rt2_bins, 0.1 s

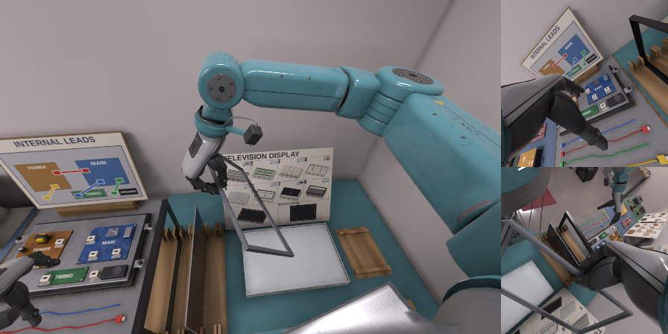R 396 -66 404, 4 -35 -94, -1 94 -35, 1, tips 15 41 124, 24 56 126, 7 57 125. L 375 347 246, 0 0 -100, -100 0 0, 96, tips 15 12 123, 21 -106 124, 4 -106 125. Base. Head -20 45. Camera 97 -28 750, 67 -25 -70, -35 -94 0

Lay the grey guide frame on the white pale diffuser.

0 120 115 113 116 127 139 255 128 128 128 128 128 128 128 128 128 128 128 128 128 128 128 0 128 128 128 128 128 128 128 128 128 128 128 128 128 128
